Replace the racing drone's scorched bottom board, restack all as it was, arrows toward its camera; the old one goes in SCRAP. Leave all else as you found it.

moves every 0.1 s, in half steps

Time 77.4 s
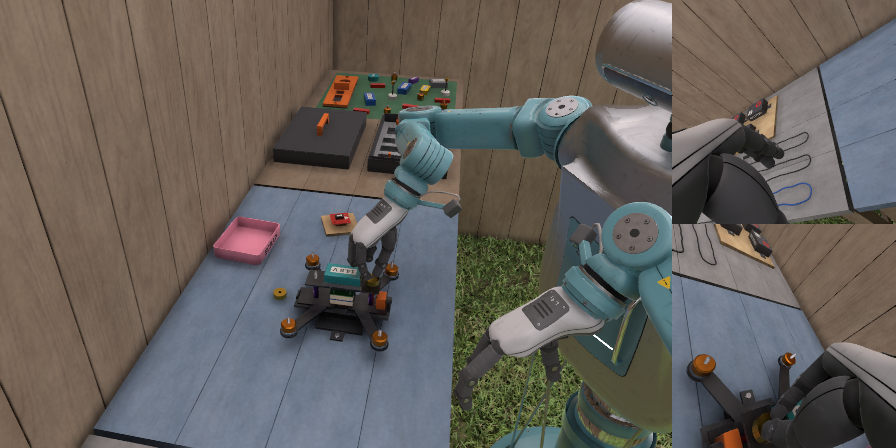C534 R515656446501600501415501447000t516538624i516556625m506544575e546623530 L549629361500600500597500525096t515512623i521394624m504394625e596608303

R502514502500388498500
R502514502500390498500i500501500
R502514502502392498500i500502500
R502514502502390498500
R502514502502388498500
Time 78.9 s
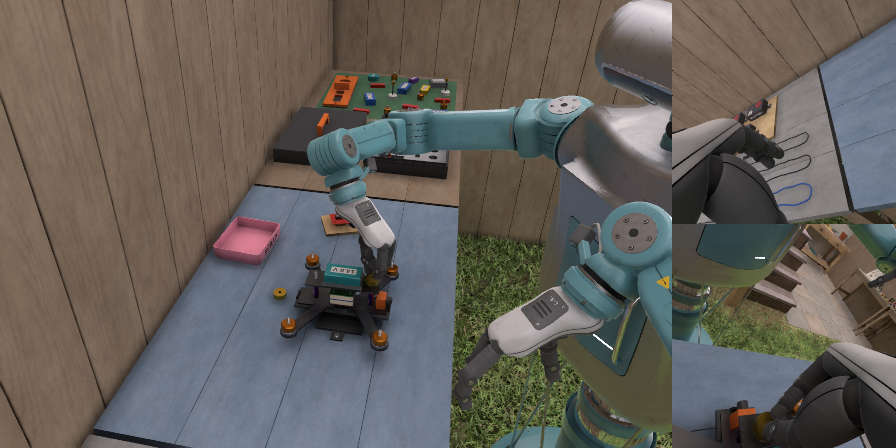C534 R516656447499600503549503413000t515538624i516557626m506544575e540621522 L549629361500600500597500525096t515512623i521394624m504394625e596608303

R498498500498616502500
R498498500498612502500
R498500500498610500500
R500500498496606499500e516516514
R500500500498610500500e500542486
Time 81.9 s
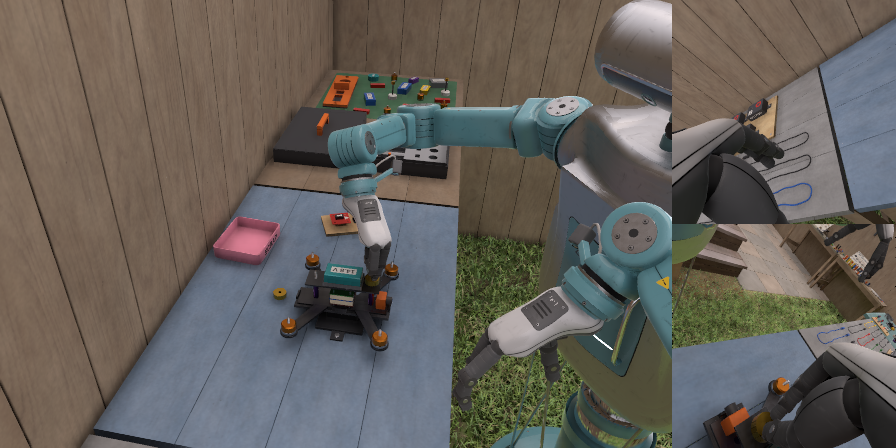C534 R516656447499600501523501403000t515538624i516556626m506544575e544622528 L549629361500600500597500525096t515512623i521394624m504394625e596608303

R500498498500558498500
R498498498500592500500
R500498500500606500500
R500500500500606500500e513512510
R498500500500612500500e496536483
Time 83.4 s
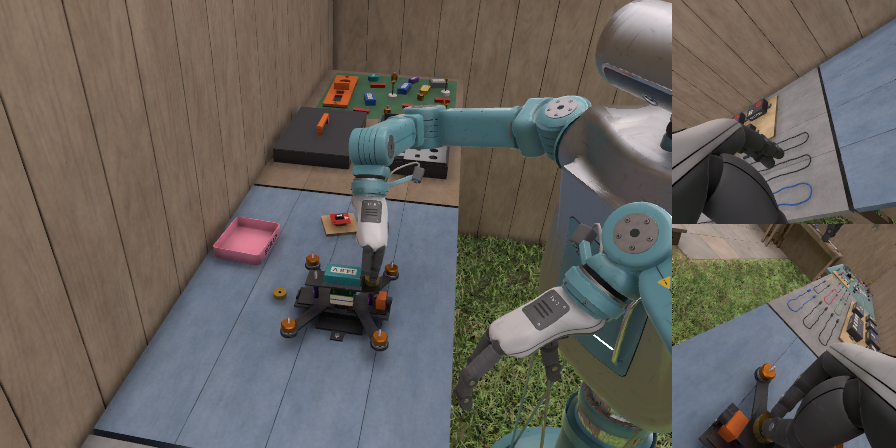C534 R516656447500600502500502400000t517540624i516557626m506544575e546624530 L549629361500600500597500525096t515512623i521394624m504394625e596608303

R500510500498378500500t497497501i500498499
R500510500500376500500t497496501i501497499e449496416
R500510500500376498500t496495501e450486408
R500504500498400498500e462478426
R498496500498446498500t495495501i500497499
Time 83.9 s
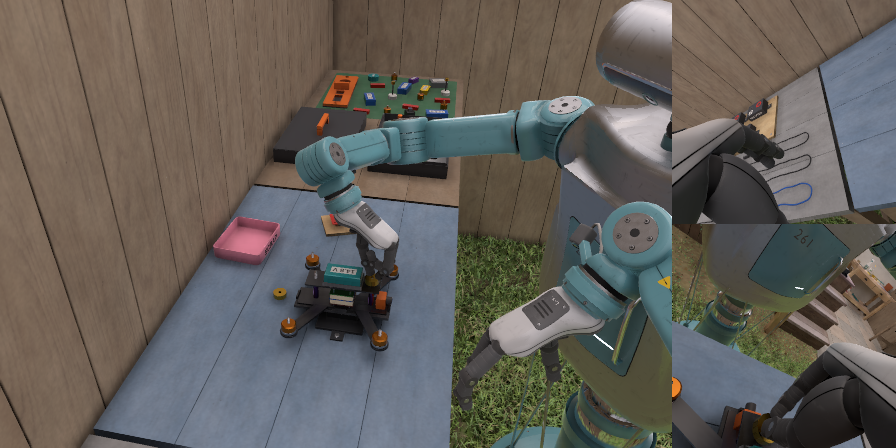C534 R517656447499600501586501449000t517539624i517556625m506544575e535622510 L549629361500600500597500525096t515512623i521394624m504394625e596608303

R498492500498504500500e499484508
R498492500500564500500t498498500i499500500e520492555
R500496500500604500500t502502500i500501501e539506582
R498500500500620500500
R498500500500620500500
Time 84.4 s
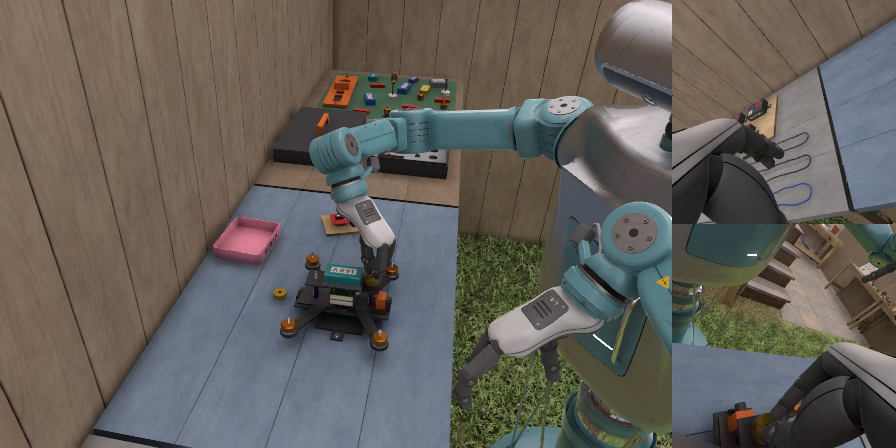C534 R516655447500600502545502411000t514537625i516556626m506544575e540621523 L549629361500600500597500525096t515512623i521394624m504394625e596608303

R498498500498616502500
R498498500498612502500
R500498500498608500500
R500500498498606500500
R498500500498608500500
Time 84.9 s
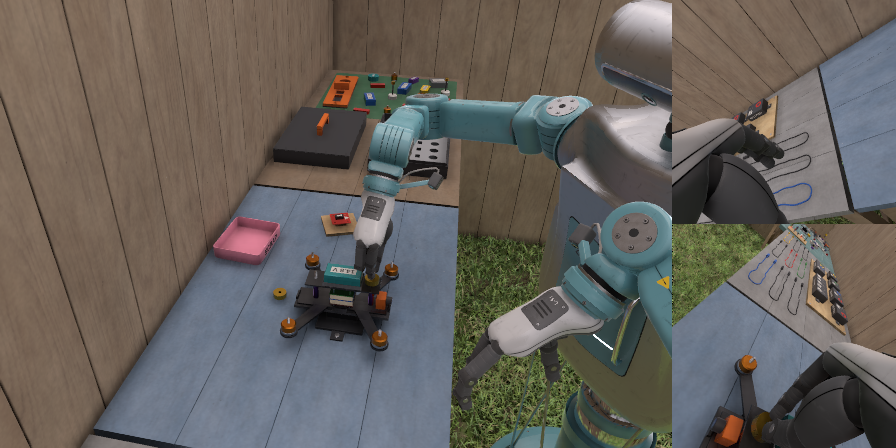C534 R516655447501600502448502415000t515537625i516556626m506544575e549619535 L549629361500600500597500525096t515512623i521394624m504394625e596608303

R496500499500608500500
R496504499500578502500
R498514500500534502500
R500516500500476500500
R502512500500422498500t500500499
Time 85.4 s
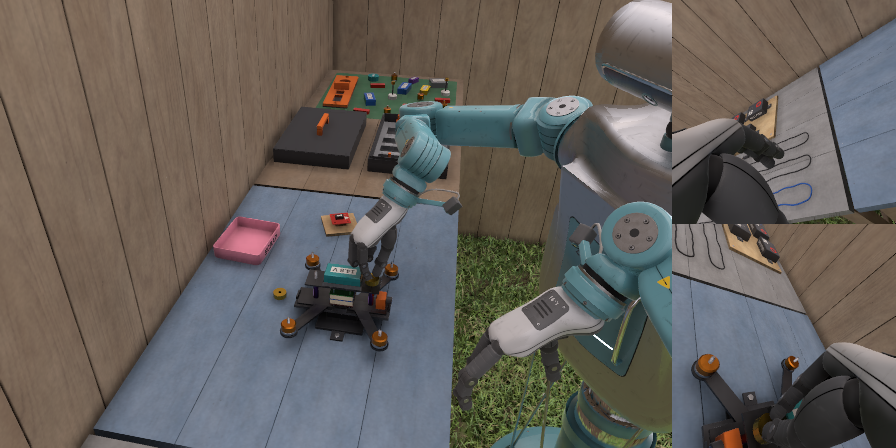C534 R516656446501600501415501447000t515538625i516556626m506544575e546622531 L549629361500600500597500525096t515512623i521394624m504394625e596608303

R502512502500396498500
R502512502500392498500
R502512502500392498500
R502510502500390498500
R502510502500386498500e464506452
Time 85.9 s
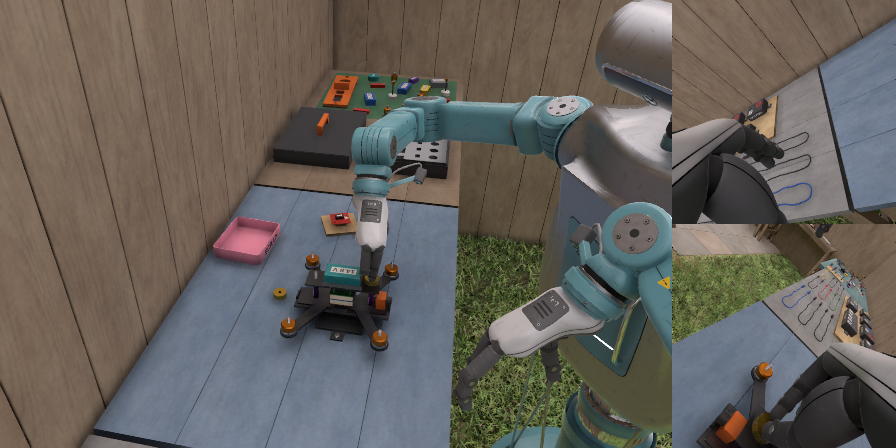C534 R516656446500600502494502400000t516538624i516557626m506544575e547620532 L549629361500600500597500525096t515512623i521394624m504394625e596608303

R502510502500382498500i500499499
R502510500498378498500t499499501
R502510500498376498500e448496410
R500506502498388500500t498499501i500498499e456486415
R498500500500432500500
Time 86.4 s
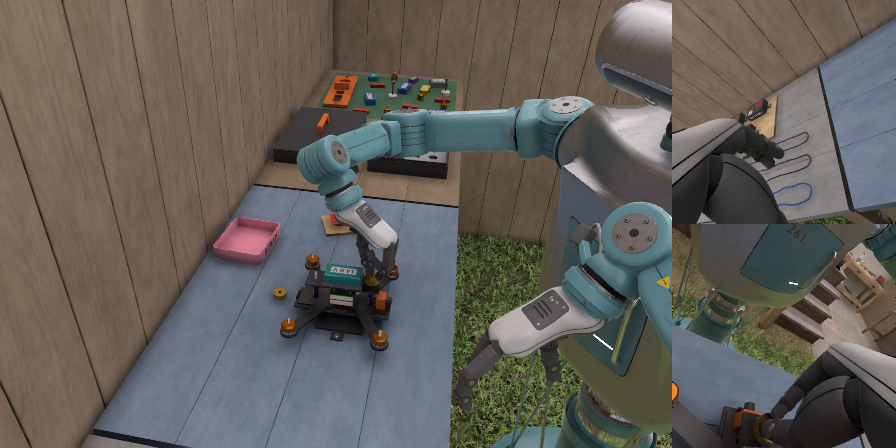C534 R516656447499600501584502446000t517539624i516557625m506544575e535619512 L549629361500600500597500525096t515512623i521394624m504394625e596608303

R498492500500486498500t497498501i500497499
R498492500498548500500t497498501
R498494500498596500500t500499500i500500501
R500498500500618500500
R498500498500620500500t501501499e552488590
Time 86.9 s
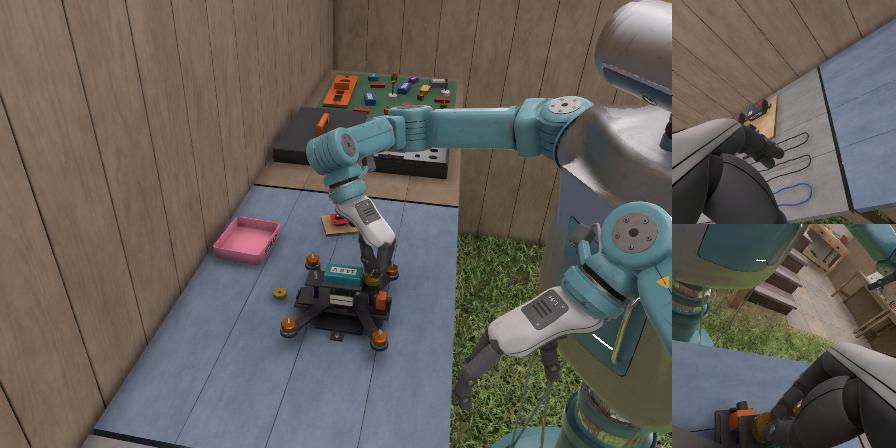C534 R516655447500600502550502414000t514537625i516556626m506544575e540620522 L549629361500600500597500525096t515512623i521394624m504394625e596608303

R498498498498616502500
R498498500498612502500
R500498500498608500500
R500500500498604500500
R498500500498604500500
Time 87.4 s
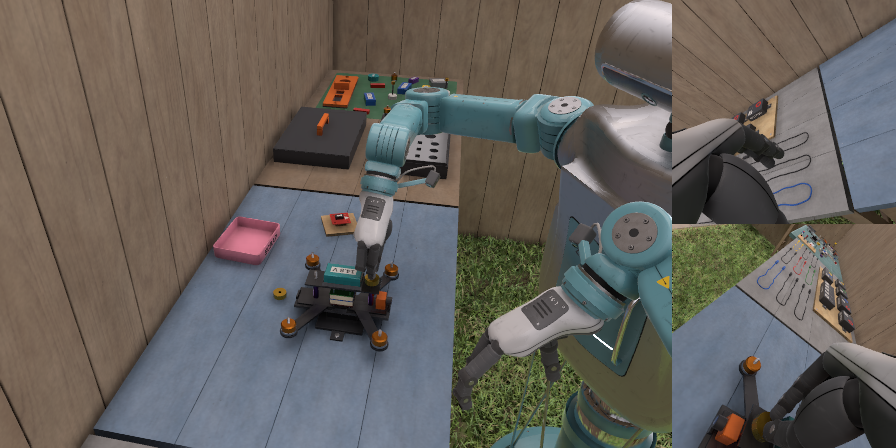C534 R516655447501600502454503411000t515538624i516556626m506544575e548616535 L549629361500600500597500525096t515512623i521394624m504394625e596608303

R498500500498606500500
R498502500498594502500
R498510500500554502500
R498516500500500500500
R500512500500442498500e520486527
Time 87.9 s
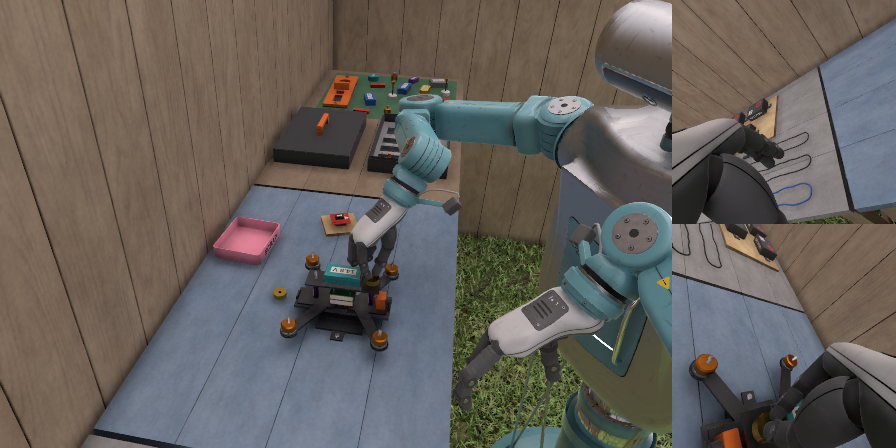C534 R515656447501600500413501451000t515538624i516554625m506544575e545619531 L549629361500600500597500525096t515512623i521394624m504394625e596608303

R504512501500404498500i500502500e525464536
R504512501500394498500e515470522
R502512502500398498500e501488504
R502512502500398498500
R502512502500396498500i500502501
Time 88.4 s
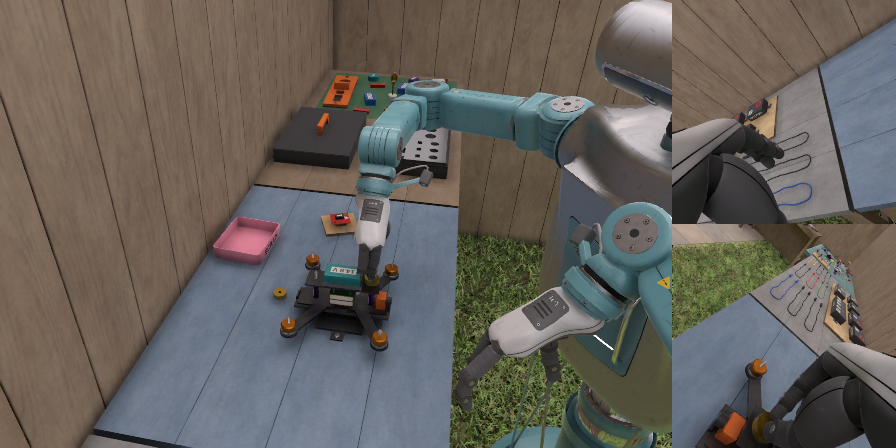C534 R516656446500600501483501401000t515538624i516555625m506544575e547613535 L549629361500600500597500525096t515512623i521394624m504394625e596608303

R502512502500390498500
R502512502500384498500
R502512502500380500500
R502512502500376500500e451502406
R502506502500398498500t500499501e461494420
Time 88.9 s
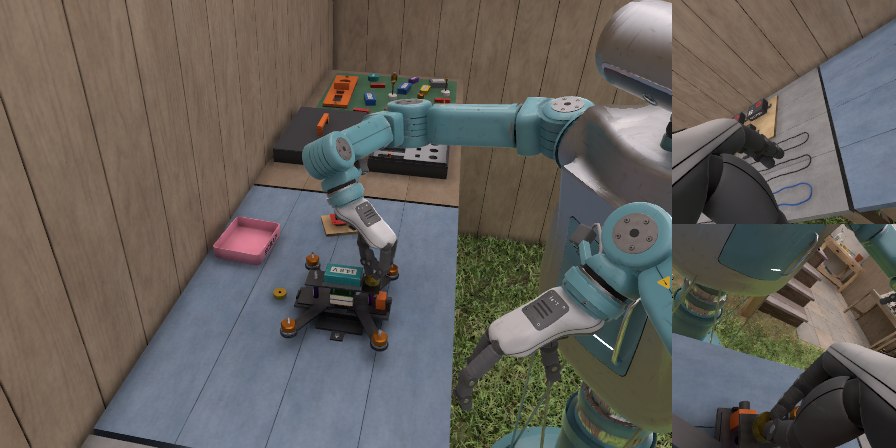C534 R516656447499600500577501436000t515538624i516555625m506544575e536616516 L549629361500600500597500525096t515512623i521394624m504394625e596608303

R500498502500446498500i499502501
R500494502500482500500
hold
R500496498i500499499
hold
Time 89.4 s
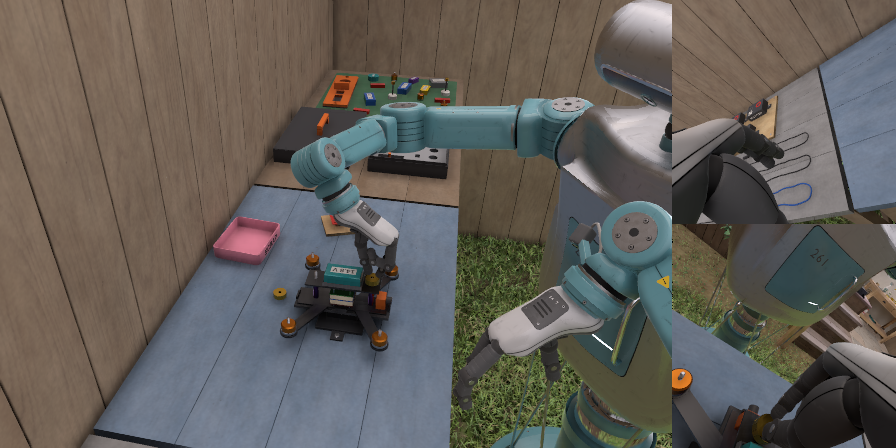C534 R516655447499600500590501456000t515537625i516557626m506544575e533615510 L549629361500600500597500525096t515512623i521394624m504394625e596608303

Ri500499499
hold
R500498500500506500500t501499499i500502500
R498490500500546500500t500493499i499507500
R498484500500590500500t500487500i499512500
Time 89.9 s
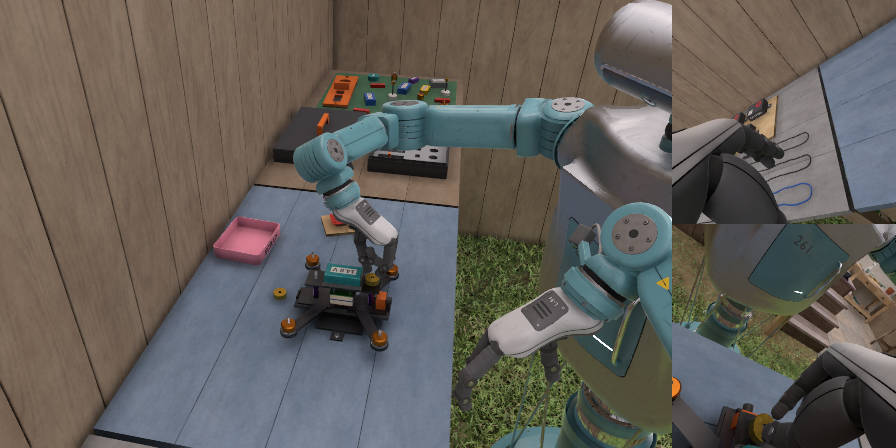C534 R516654447499600501578501437002t515534624i516559625m506544575e534615513 L549629361500600500597500525096t515512623i521394624m504394625e596608303

R498486502498614500500t500486500i499513500e547488594
R500494500498620500500
R500498500498616500500i500505500
R500500500498610500500
R500500500498604500500
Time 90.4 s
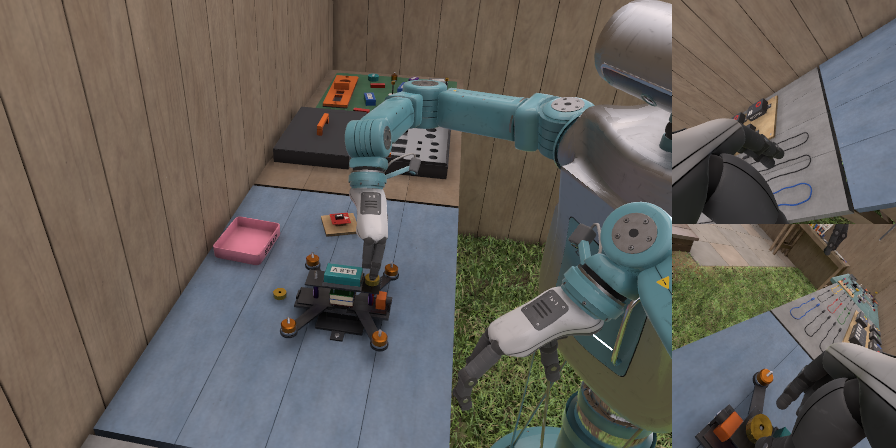C534 R516653447500600501486501401019t515523624i515571625m506544575e546612534 L549629361500600500597500525096t515512623i521394624m504394625e596608303

R500500500498598500500
R500500498498588502500
R498508500498554502500
R498518500498520500500e502520498
R500524500
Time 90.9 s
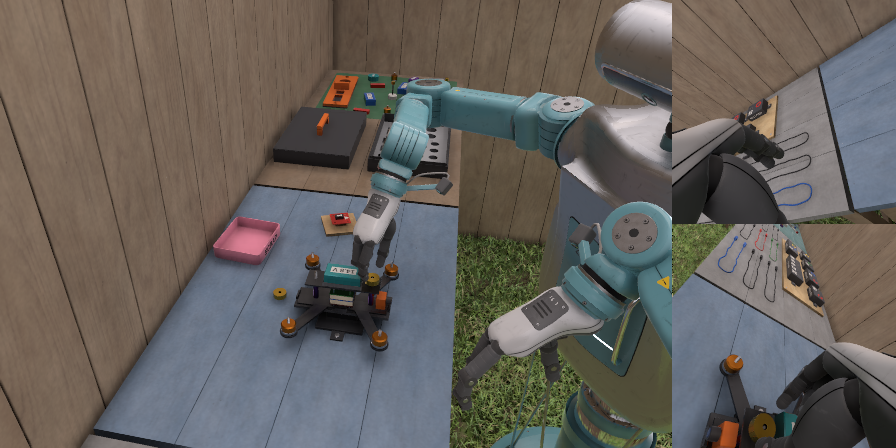C534 R516655447500600500439500420020t515522624i515571625m506544575e549612537 L549629361500600500597500525096t515512623i521394624m504394625e596608303

R500522500
R500518500
R500516500
R500510500
hold
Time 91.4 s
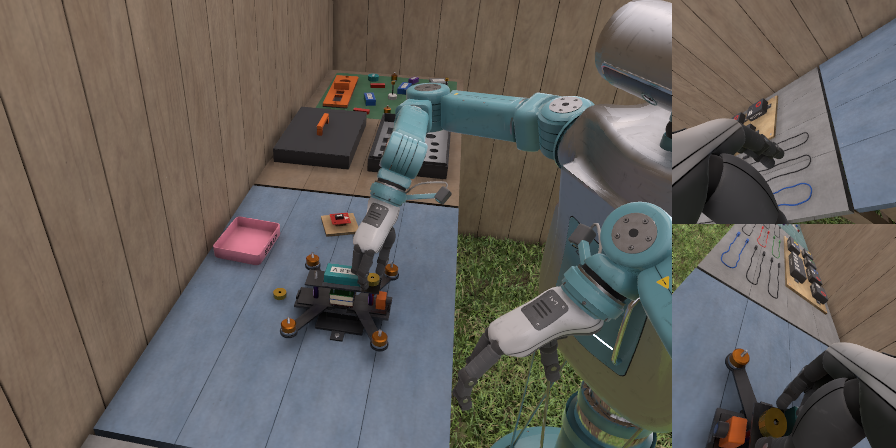C534 R516659447500600500440500420020t515522624i515571625m506544575e549615536 L549629361500600500597500525096t515512623i521394624m504394625e596608303

hold
Rt500501500
Rt500505500i500496500
hold
Rt500505500i500496500
Rt500504500i500496500
Rt500504500i500496500
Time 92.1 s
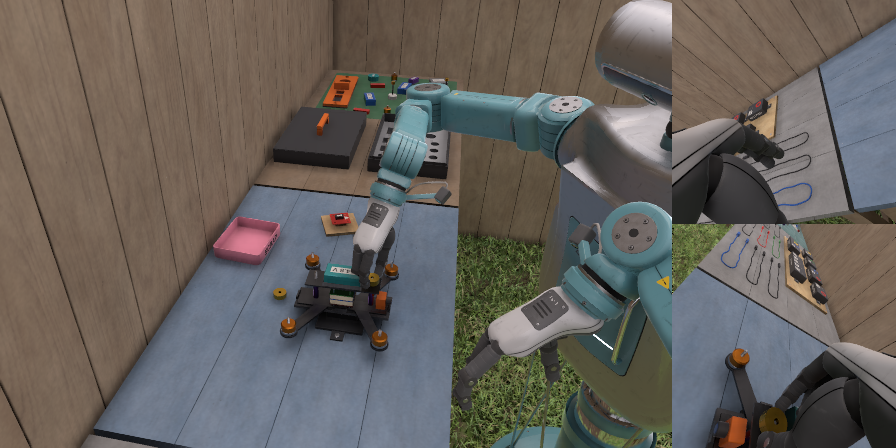C534 R516659447500600500440500420012t515528624i516566625m506544575e549615536 L549629361500600500597500525096t515512623i521394624m504394625e596608303

Rt500499500i500496500
Rt500501500i500499500
Rt500506499i500495499m500500498
Rt501511497i501492497m500500497
Rt501511497i501491497m500500497
R500500500500482500500t501512497i501490497m500500497
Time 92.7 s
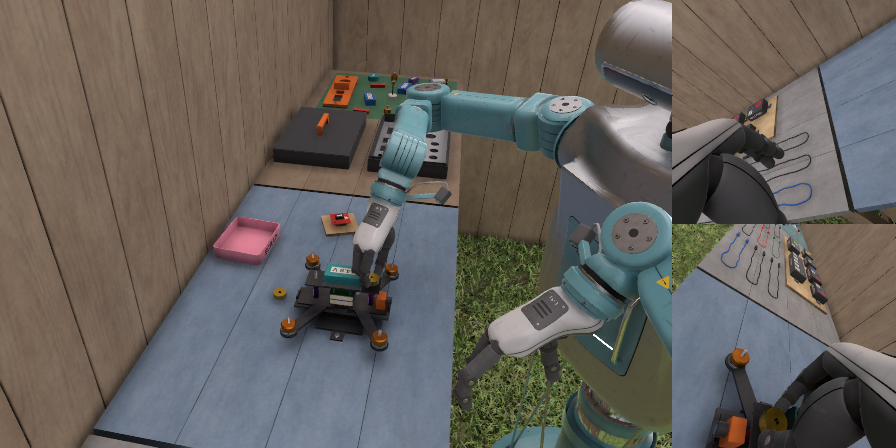C534 R516659447500600500440500420010t515529624i516564625m506544572e549615536 L549629361500600500597500525096t515512623i521394624m504394625e596608303

R500502500500454500500t501511497m500500497
R500500500500434500500m500500497
R500500500500424500500m500500497
R500500500498424500500
R500500500498434500500m500500497
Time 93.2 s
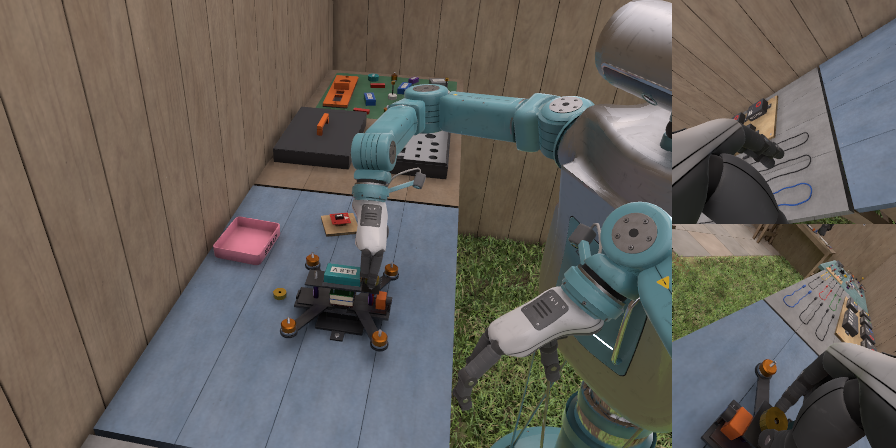C534 R516659447500600500491500400009t515530624i515565625m506544568e548615535 L549629361500600500597500525096t515512623i521394624m504394625e596608303

R500498500500448500500
R500496498502464500500m500500497
R500496498500480500500
R500498500500492500500m500501497
hold
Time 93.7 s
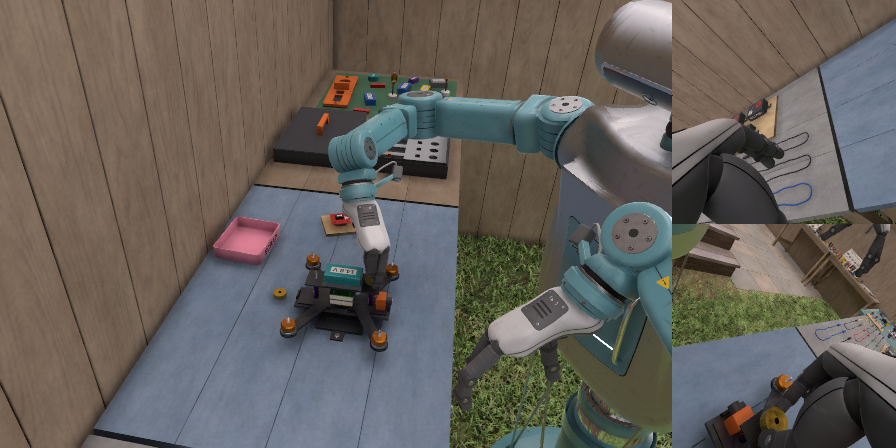C534 R516658447500600500520500402010t515530624i515565625m506544564e544616530 L549629361500600500597500525096t515512623i521394624m504394625e596608303

hold
R500488500
R502476500
R500470500
R500472498
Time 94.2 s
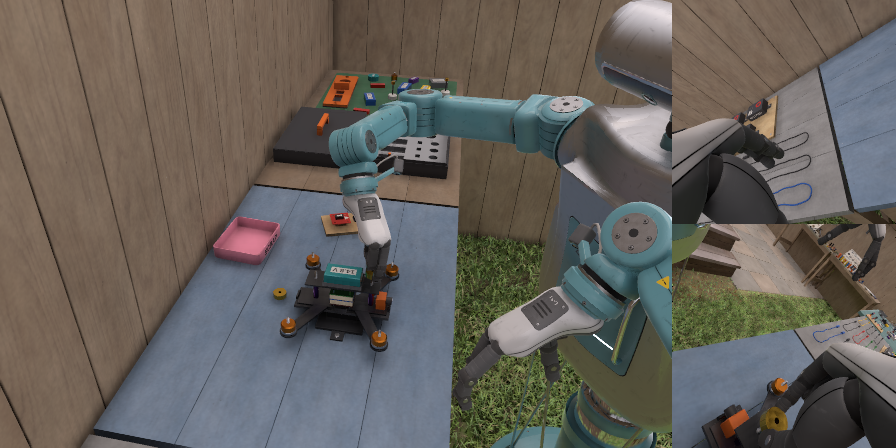C534 R516654447500600500520500402010t515530624i515565625m506545563e544615530 L549629361500600500597500525096t515512623i521394624m504394625e596608303

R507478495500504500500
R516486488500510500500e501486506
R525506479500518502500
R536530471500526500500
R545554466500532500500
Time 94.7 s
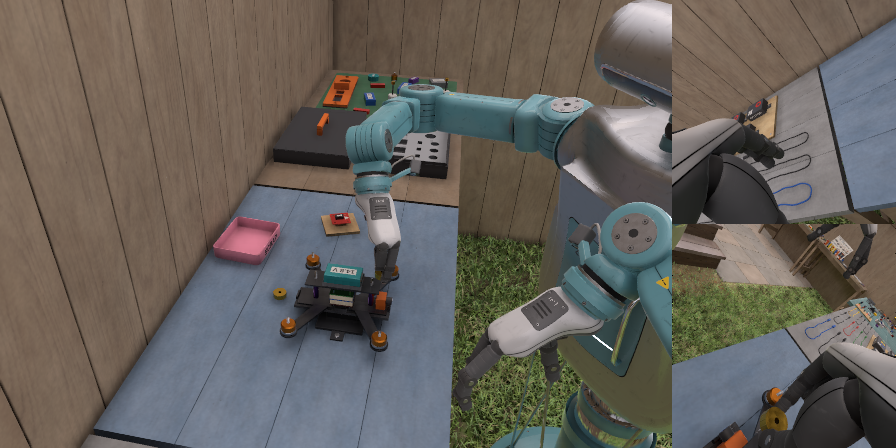C534 R521654442500600500508500400010t515530624i515565625m506545563e544614531 L549629361500600500597500525096t515512623i521394624m504394625e596608303

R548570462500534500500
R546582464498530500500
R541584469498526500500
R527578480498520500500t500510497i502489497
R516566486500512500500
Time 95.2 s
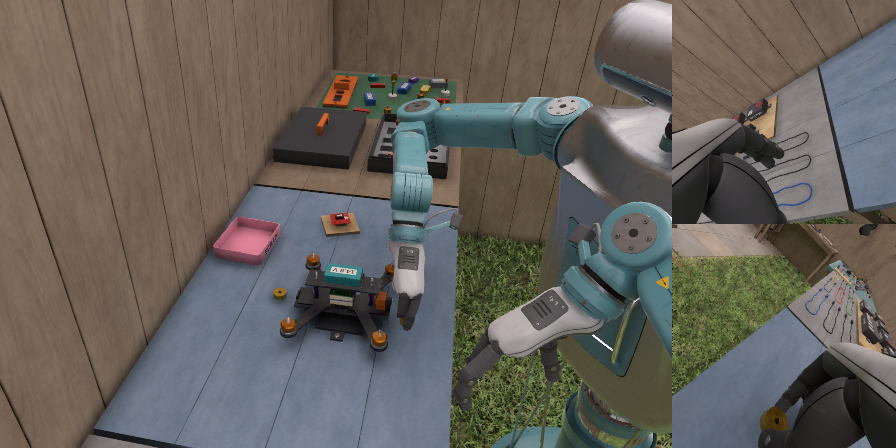C534 R532674434500600500483500402010t515530624i515565625m506545563e545623530 L549629361500600500597500525096t515512623i521394624m504394625e596608303

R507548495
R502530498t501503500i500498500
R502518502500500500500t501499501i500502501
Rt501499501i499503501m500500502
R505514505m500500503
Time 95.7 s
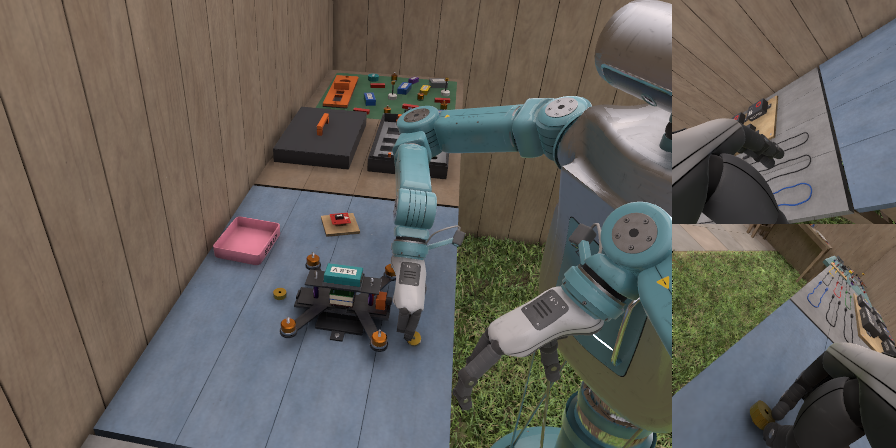C534 R532680433499600498480498402000t515536623i516556623m506545563e546626529 L549629361500600500597500525096t515512623i521394624m504394625e596608303

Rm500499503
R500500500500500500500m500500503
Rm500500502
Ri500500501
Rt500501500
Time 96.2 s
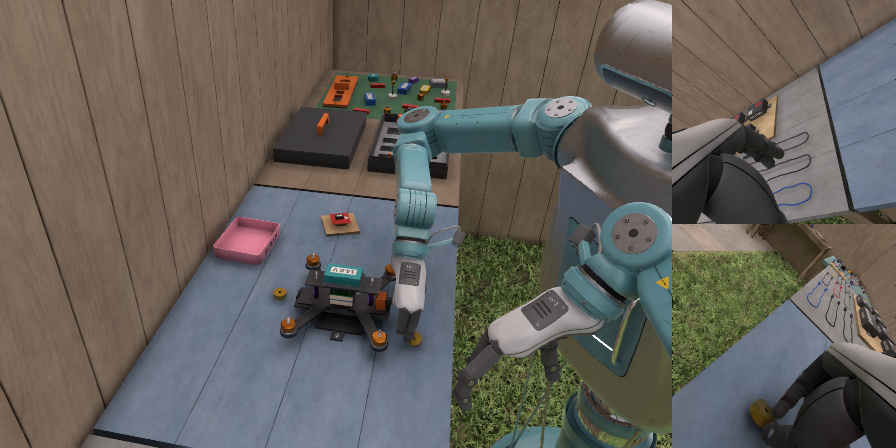C534 R532680433499600498480498402000t515536623i516559623m506544566e546626529 L549629361500600500597500525096t515512623i521394624m504394625e596608303

hold
R500502500
R504506503502500498500t500496501i499503501m500500502
R505510505t500489501i499510501m500501504
Rt500486501i499513501m500499507
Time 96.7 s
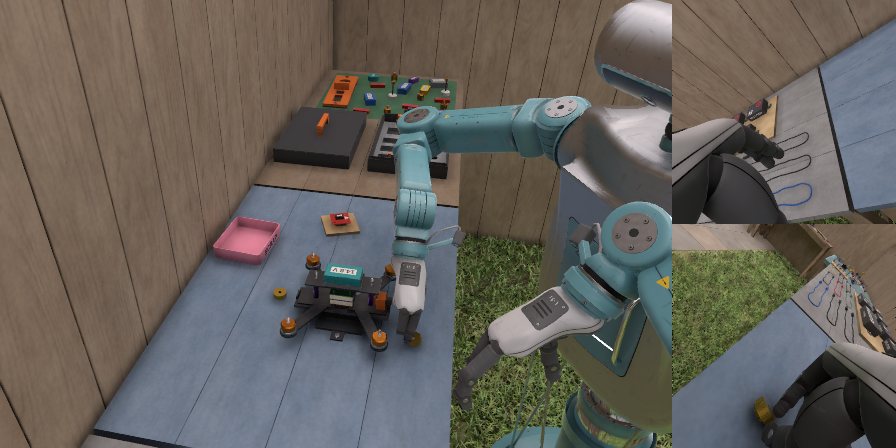C534 R532681433499600499480499402005t515533624i515562625m507544568e546627529 L549629361500600500597500525096t515512623i521394624m504394625e596608303

Ri500511501
Ri500508500
Ri500503500
R500500500i500499500
R500494500
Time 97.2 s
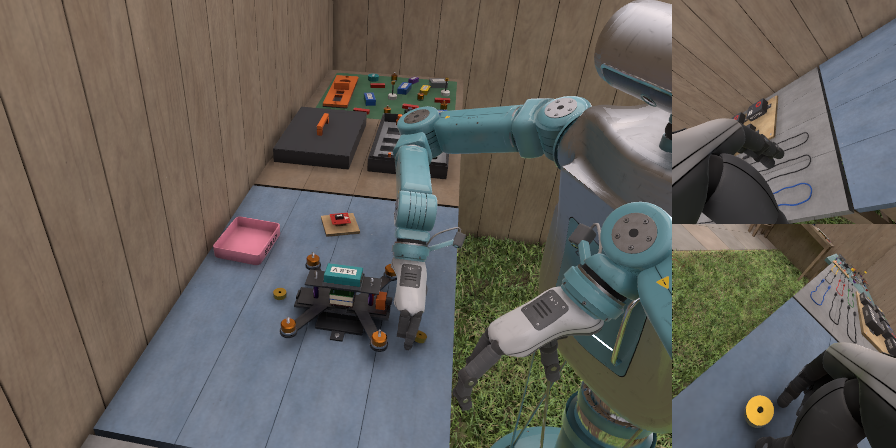C534 R533681434500600499480499402020t515523624i515573625m506543574e546627529 L549629361500600500597500525096t515512623i521394624m504394625e596608303

R500478500
R496456499
R488432502
R473416506502500498500
R460410510
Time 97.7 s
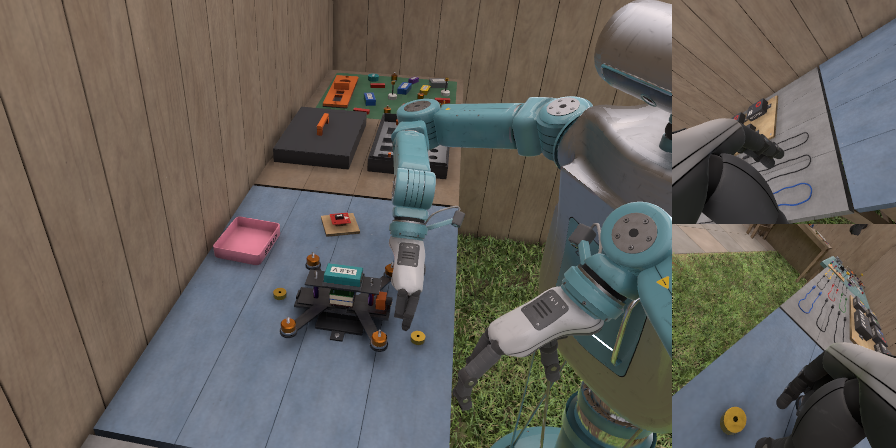C534 R530668434500600500480500402020t515522624i515571625m506543574e545621530 L549629361500600500597500525096t515512623i521394624m504394625e596608303

R450416511
R448434513502498498500
R452456511
R464482509
R481500505
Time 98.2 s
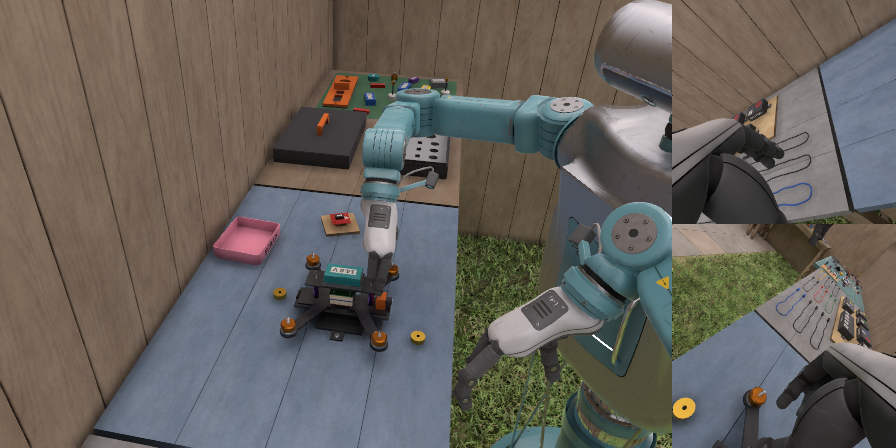C534 R518653437501600501481501402020t515522624i515571625m506543574e542614528 L549629361500600500597500525096t515512623i521394624m504394625e596608303

R492508503
R498508500
hold
hold
hold
R498506500500502502500
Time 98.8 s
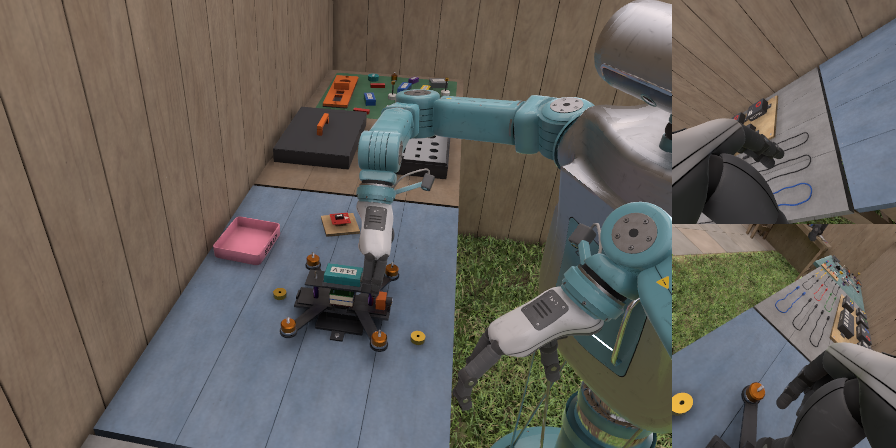C534 R517654437501600501481501402020t515522624i515571625m506543574e542615528 L549629361500600500597500525096t515512623i521394624m504394625e596608303

R498510500498502502500
R498512500
R498510500e502498502
R500508500
hold
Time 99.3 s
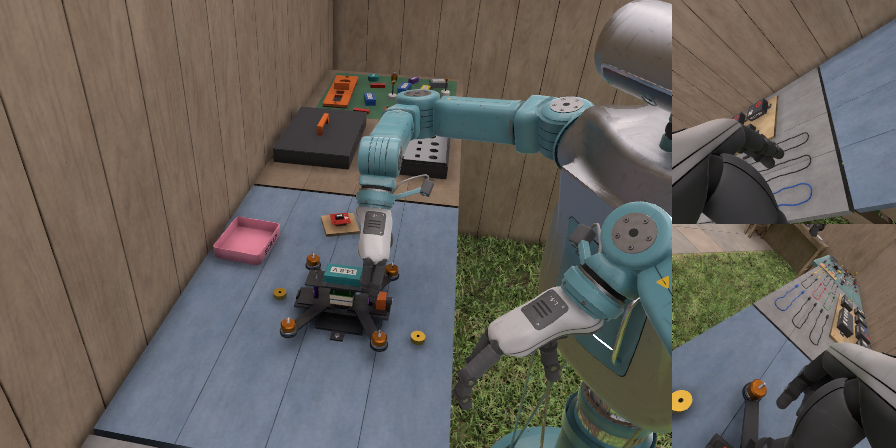C534 R516657437500600500480500402020t515522624i515571625m506543574e543615529 L549629361500600500597500525096t515512623i521394624m504394625e596608303

hold
hold
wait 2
R498498498
hold
hold
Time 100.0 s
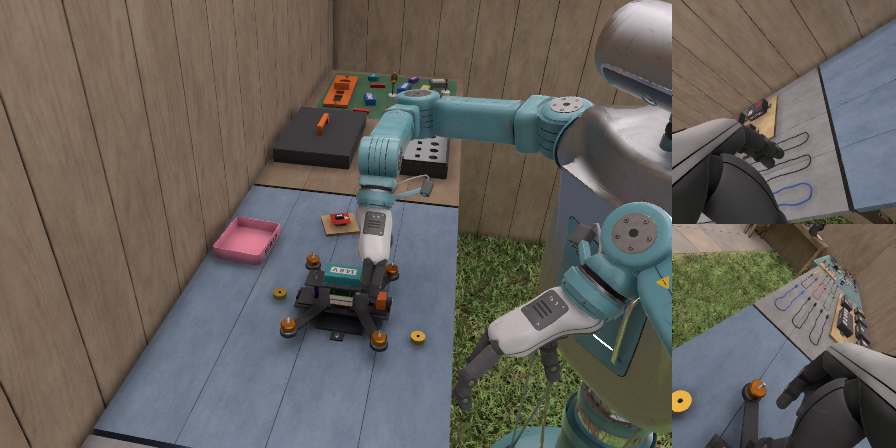C534 R516657437500600500480500402020t515522624i515571625m506543574e543615528 L549629361500600500597500525096t515512623i521394624m504394625e596608303

hold
R500486500
R500474500
R502476502
R502484502
R500494502
